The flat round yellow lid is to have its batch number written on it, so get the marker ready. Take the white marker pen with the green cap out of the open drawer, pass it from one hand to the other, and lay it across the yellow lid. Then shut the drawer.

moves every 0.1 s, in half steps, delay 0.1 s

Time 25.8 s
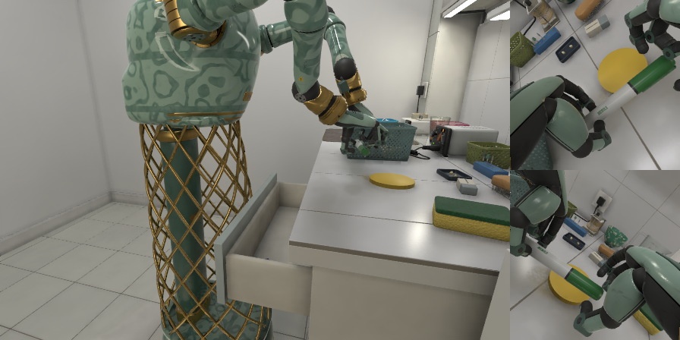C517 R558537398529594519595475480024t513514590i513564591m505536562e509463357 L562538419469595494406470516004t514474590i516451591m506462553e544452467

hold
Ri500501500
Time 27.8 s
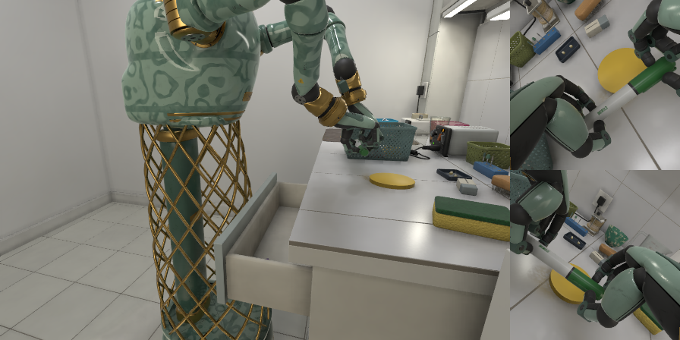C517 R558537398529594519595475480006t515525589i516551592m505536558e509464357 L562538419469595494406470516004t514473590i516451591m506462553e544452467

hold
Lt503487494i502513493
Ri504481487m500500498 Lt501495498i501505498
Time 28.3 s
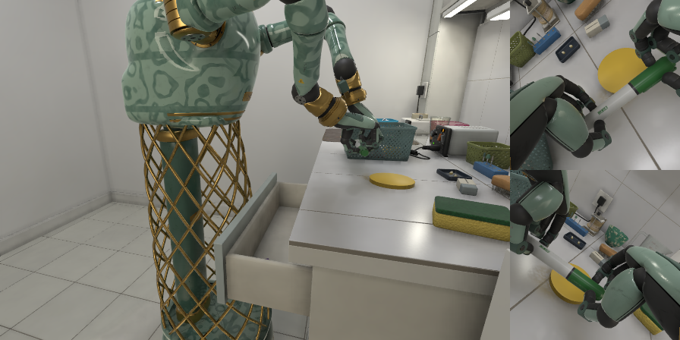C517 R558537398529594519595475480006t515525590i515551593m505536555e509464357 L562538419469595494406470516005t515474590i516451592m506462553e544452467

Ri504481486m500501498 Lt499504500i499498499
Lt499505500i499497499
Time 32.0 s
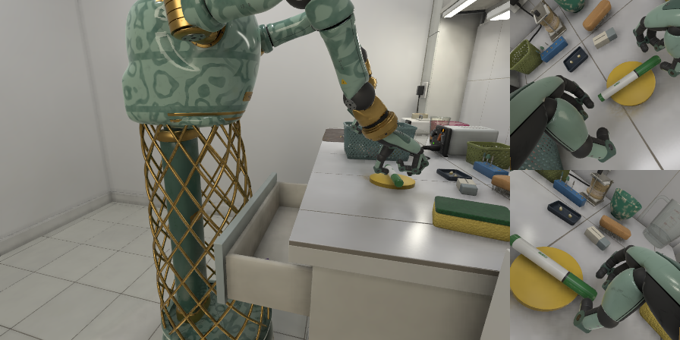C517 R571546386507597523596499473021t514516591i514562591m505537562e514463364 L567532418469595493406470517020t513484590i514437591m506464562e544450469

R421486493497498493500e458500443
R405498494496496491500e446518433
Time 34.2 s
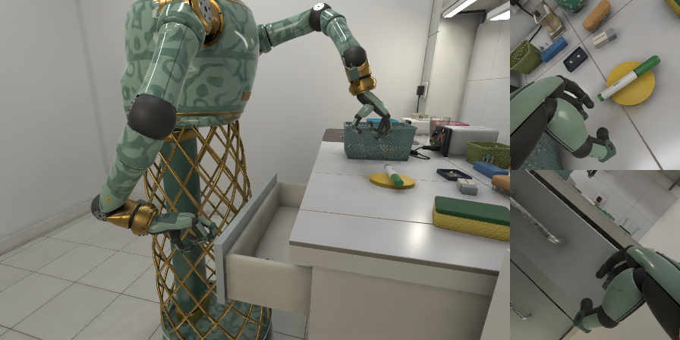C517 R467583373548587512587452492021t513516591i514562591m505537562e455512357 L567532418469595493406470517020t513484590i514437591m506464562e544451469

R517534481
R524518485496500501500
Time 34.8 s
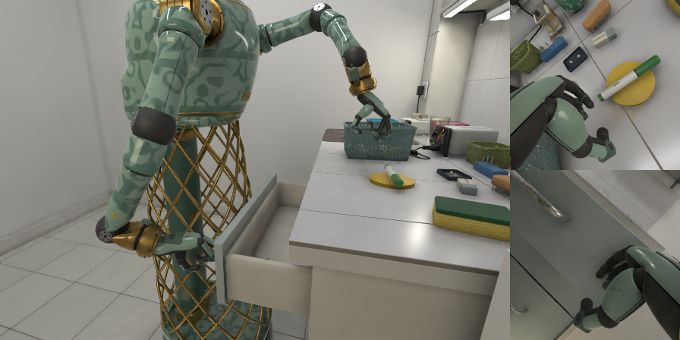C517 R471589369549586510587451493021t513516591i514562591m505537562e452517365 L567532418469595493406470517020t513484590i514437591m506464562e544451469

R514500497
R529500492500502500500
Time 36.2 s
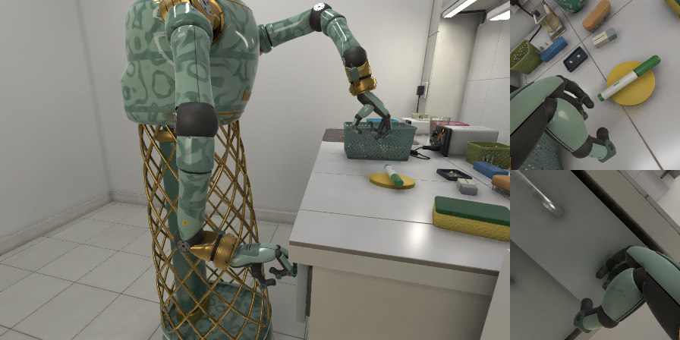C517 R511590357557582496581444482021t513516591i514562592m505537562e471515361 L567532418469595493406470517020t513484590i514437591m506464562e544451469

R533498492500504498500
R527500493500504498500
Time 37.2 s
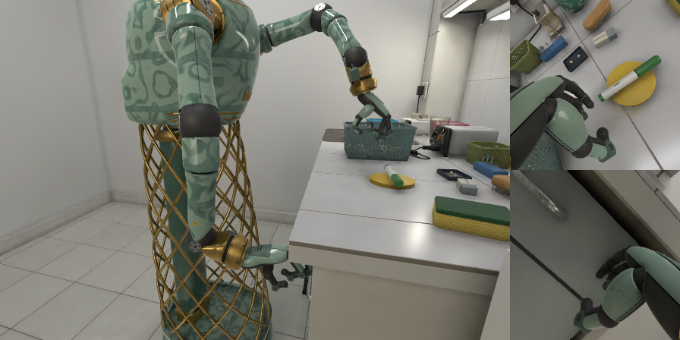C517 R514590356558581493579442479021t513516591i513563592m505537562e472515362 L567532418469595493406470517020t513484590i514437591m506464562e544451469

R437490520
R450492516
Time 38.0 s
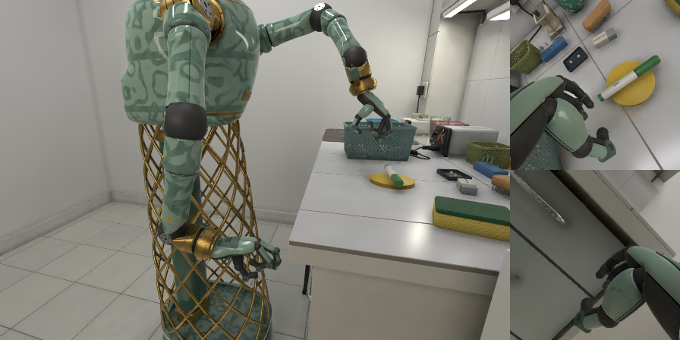C517 R501588360558581493579442479021t513516591i513563592m505537562e467515360 L567532418469595493406470517020t513484590i514437591m506464562e544451469

hold
hold
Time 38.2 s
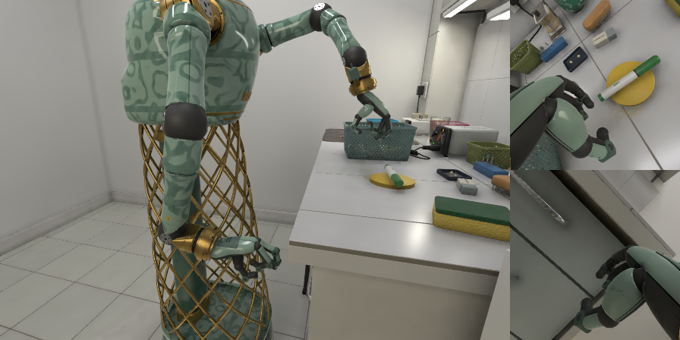C517 R501588360558581493579442479021t513516591i513563592m505537562e467515360 L567532418469595493406470517020t513484590i514437591m506464562e544451469

hold
hold
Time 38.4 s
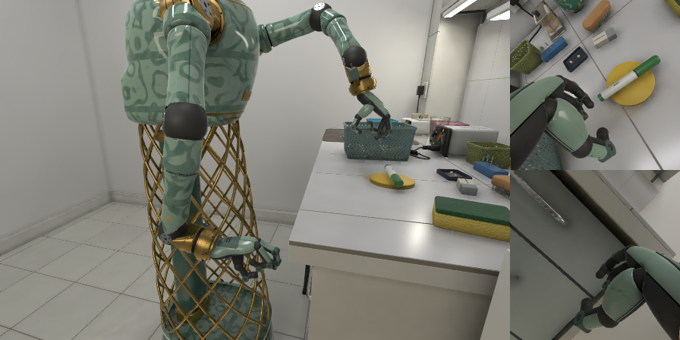C517 R501588360558581493579442479021t513516591i513563592m505537562e467515360 L567532418469595493406470517020t513484590i514437591m506464562e544451469

hold
hold
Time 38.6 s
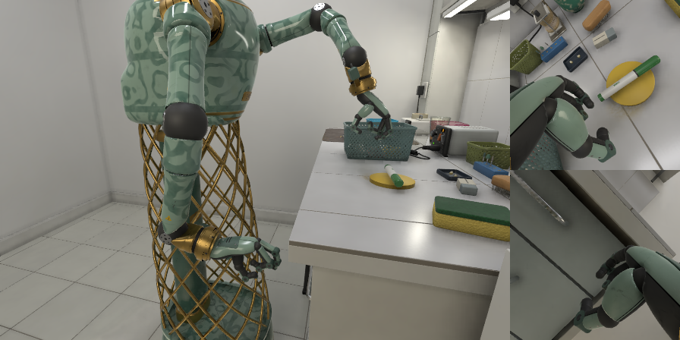C517 R501588360558581493579442479021t513516591i513563592m505537562e467515360 L567532418469595493406470517020t513484590i514437591m506464562e544451469

done
